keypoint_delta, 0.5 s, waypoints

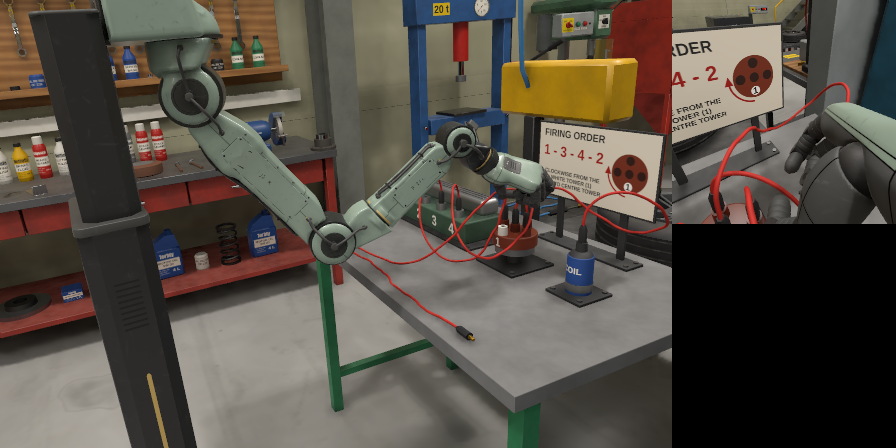R 422 373 1166, 28 81 52, 90 -3 -44, 16, tips 23 32 129, 23 81 130, 8 52 90, -14 49 79. Base. Camera 575, -3 32 95, 100 8 0

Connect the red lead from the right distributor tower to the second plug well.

R424448468489492515500492516t500499500i500501500m500500500r500500500 B500500500
